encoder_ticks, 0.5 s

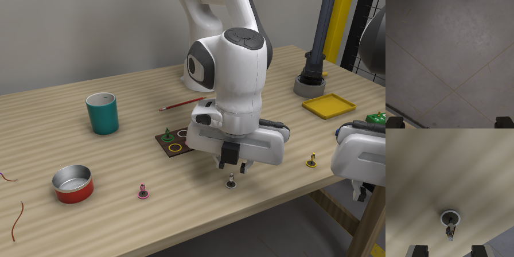R joints -11 32 33 128 -35 29 47, 546 -137 59, 0 0 -100, -3 100 0, 38. L joints 21 27 0 109 0 43 21, 648 134 148, 0 0 -100, 0 100 0, 80. Camera 1080 -37 508, -79 -28 -55, -34 94 0
1922,2407,2419,3501,1650,2384,2583,38,2285,2359,2051,3292,2046,2541,2288,80

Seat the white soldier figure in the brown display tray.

1967,2463,2365,3479,1605,2347,2616,38,2285,2358,2051,3292,2046,2541,2288,80
